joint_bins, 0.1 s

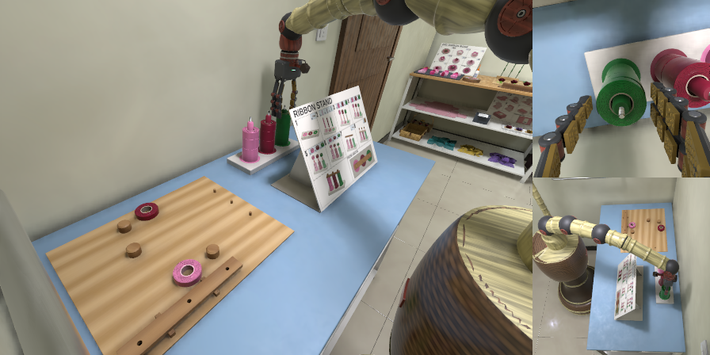R joints 30 63 9 35 0 73 -16, 753 -422 940, -1 0 -100, 25 97 0, 70. Torso joints 243. Base. Camera 288 416 1262, 44 -70 -55, -83 -56 5

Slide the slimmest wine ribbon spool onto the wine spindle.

128 126 127 129 128 130 128 136 128 128 128 128
